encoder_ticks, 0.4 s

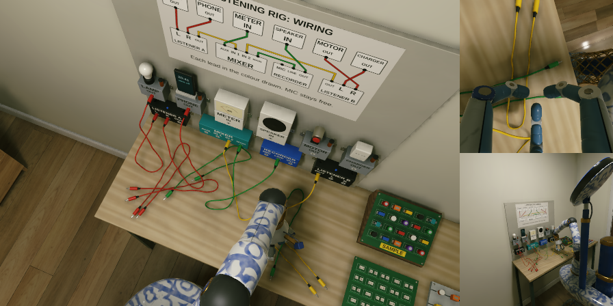R joints 35 26 25 107 152 -65 54, 424 -164 73, -24 -22 -95, -66 75 0, 26, tips 0 -21 133, 18 10 133, -18 10 133. Torso joints 461. Base. Camera 199 -93 1282, 35 13 -93, 38 -92 1
2445,2340,2337,3264,3772,1311,2659,26,0,-21,133,18,10,133,-18,10,133,461,0,0,2048

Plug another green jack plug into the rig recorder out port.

2469,2481,2290,3151,3839,1134,2658,26,0,-21,133,18,10,133,-18,11,133,461,0,0,2048
